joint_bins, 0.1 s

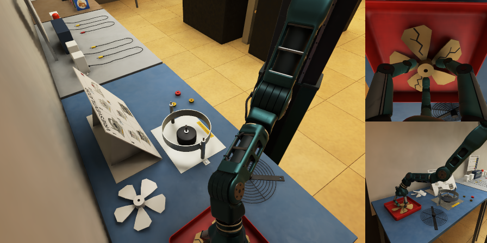R joints 1 28 55 30 -55 129, 583 32 35, 0 0 -100, -78 -62 0, 49, tips 0 -33 153, 29 17 153, -28 16 152. Torso joints 841. Base. Camera 760 40 717, -57 -39 -72, -53 85 -4

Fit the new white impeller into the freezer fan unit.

128 127 135 126 123 132 85 128 128 128 128 128 128 128 128 128 128 128 128 128
